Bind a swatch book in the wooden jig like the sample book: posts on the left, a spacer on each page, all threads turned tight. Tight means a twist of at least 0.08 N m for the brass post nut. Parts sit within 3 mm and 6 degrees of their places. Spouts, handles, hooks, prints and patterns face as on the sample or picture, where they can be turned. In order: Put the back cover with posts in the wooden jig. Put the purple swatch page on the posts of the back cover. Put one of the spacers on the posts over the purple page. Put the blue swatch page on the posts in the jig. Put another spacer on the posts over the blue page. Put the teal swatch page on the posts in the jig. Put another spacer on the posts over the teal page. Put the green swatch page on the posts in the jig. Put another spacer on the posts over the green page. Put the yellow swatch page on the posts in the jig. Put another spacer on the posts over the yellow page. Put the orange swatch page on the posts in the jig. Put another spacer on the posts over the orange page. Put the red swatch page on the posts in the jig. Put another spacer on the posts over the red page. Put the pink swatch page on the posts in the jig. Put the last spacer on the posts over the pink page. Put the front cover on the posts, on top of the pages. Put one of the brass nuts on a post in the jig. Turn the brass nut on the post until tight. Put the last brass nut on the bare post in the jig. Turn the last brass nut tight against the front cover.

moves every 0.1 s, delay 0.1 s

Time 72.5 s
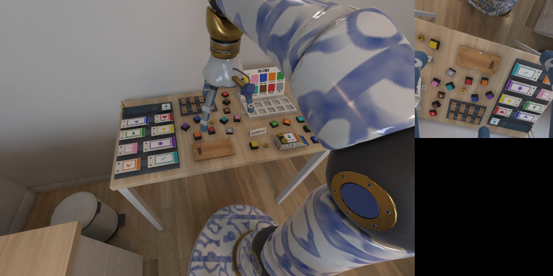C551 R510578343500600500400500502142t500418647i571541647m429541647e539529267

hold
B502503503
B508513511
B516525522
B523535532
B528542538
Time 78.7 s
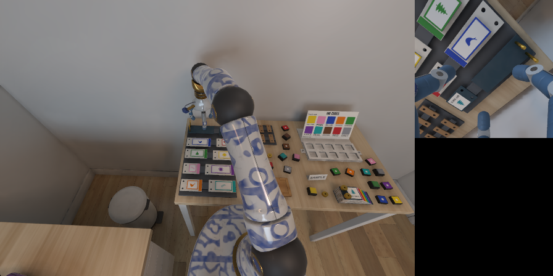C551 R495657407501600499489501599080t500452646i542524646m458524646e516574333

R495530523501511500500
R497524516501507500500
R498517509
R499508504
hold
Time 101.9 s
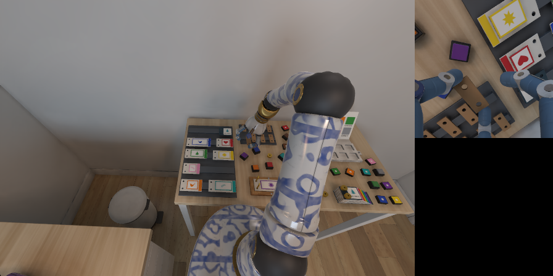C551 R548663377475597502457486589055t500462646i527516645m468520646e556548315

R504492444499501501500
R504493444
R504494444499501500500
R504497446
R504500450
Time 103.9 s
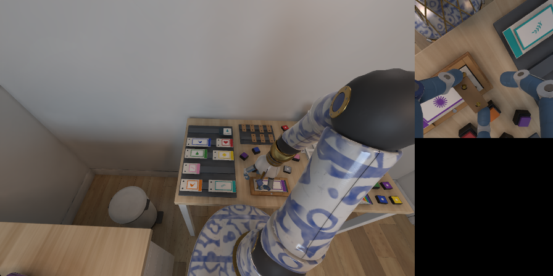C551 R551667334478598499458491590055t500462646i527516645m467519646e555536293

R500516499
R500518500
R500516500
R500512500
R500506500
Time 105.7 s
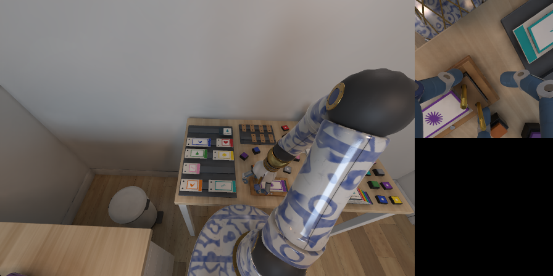C551 R551676334478598500458491590056t500461646i527516645m467519646e559540301

Rt500499500i502501500m499501500
Rt500498500m498501500
Rt500498500i503502500m497501500
Rt500494500i508505501m493503501
Rt500492500i511507501m489505500
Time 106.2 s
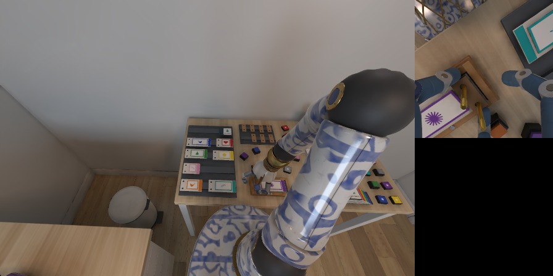C551 R551676334478598499458491590062t500457646i531518645m466520646e559540301

Rt500495500i510506501m488506500
Rm488506500
Rm490505501
Rm498501501
R500498500i501500500m504498500
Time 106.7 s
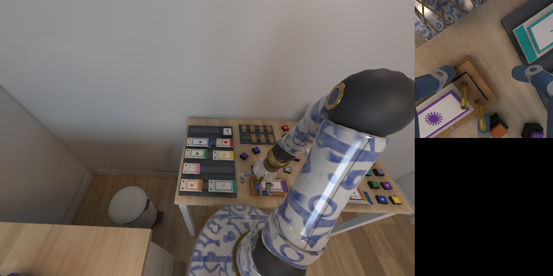C551 R551676334478598499458491590083t500452646i541524646m453527647e559540301

R500492500
R500485499m504498500
R500476499
R500469500
R499471502
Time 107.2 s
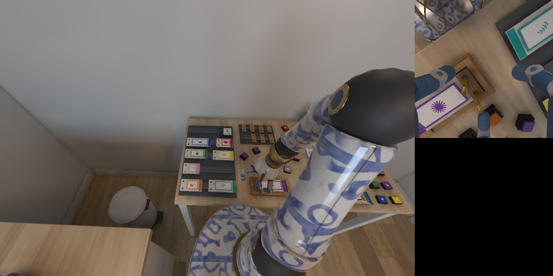C551 R551665333478598500458491590079t500452646i541524646m458524647e554535292

R495479504500500500500
R487488512500502499500
R479494520499504498500
R471500528499506497500
R465504534500508497500
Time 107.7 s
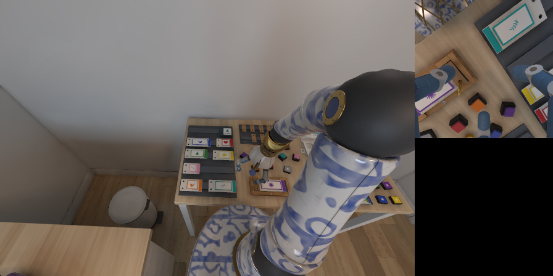C551 R542659342482598500463493593079t500452646i541524646m458524647e549534291

R462506536500509497500
R461506537499509497500
R459505537499509496500
R460505537500509496500
R460505537501509496500
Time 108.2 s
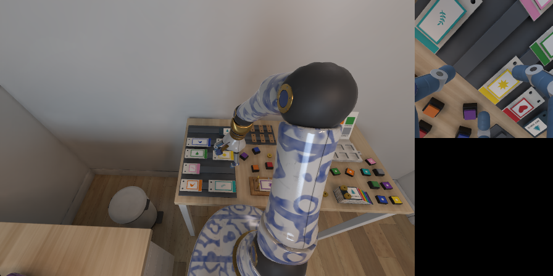C551 R520662362489599500479498598079t500452646i541524646m458524647e538541307

R460506538500509496500
R460506538500509497500
R461506537500509497500
R461505537500508496500
R463506535500508496500
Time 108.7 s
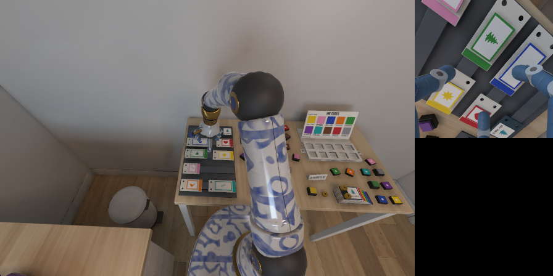C551 R498665382497600499495501600079t500452646i541524646m458524647e522554321

R466507531501507497500
R473508525501505498500
R482509518
R491509510
R497504504
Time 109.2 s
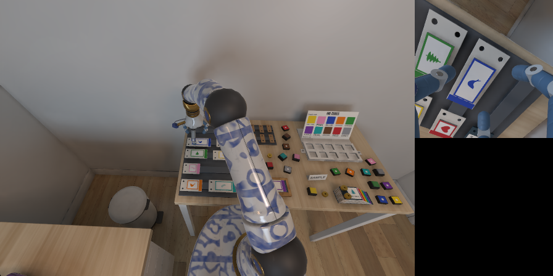C551 R485670394501600499503501600079t500452646i541524646m458524647e512568328

hold
hold
hold
R500500500
R500502500t500498500i502501500m499501500
R501508500
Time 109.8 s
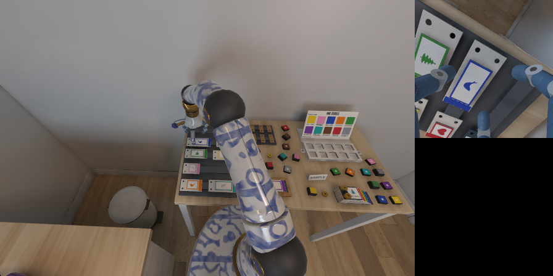C551 R485670394500600500503500600079t500452646i541524646m458524647e512569329

R502514500
R501516500
R500515499500500501500
R500512500
R501508500
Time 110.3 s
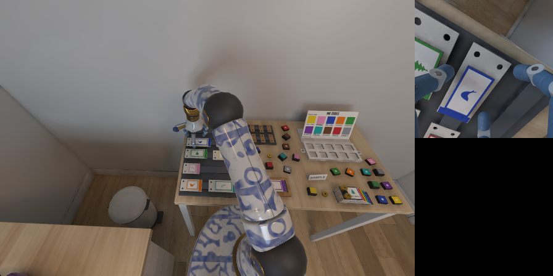C551 R485678394500600500503500600082t500451646i543524646m458525647e512572331

R500504500
hold
hold
Rt500501500i499500500m500499500
Rt500506500i494497500m505497500
Rt500512500i490494500m510494500
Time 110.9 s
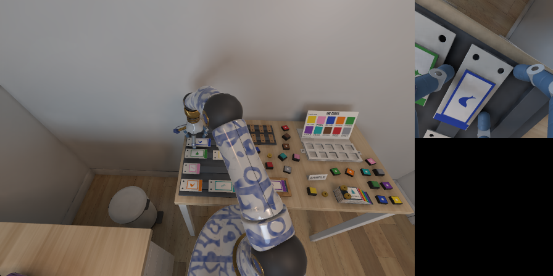C551 R485680395499600500503500600080t500452646i541524646m458524647e512573331

Rt500503500i496498500m504498500
Rt500504499i494496499m506496499
Rt500504499
Rt500508499i494495499m506495499
hold
Rt500508499i497495499m504495499
Rt500507499m503494499
R500496500
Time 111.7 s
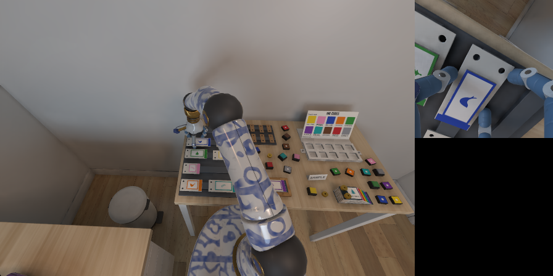C551 R485680394499600500503500600068t500456646i534521646m465522646e512573331

R500489500
R503482498
R507478494i499495500m502494499
R515478488
R525482481
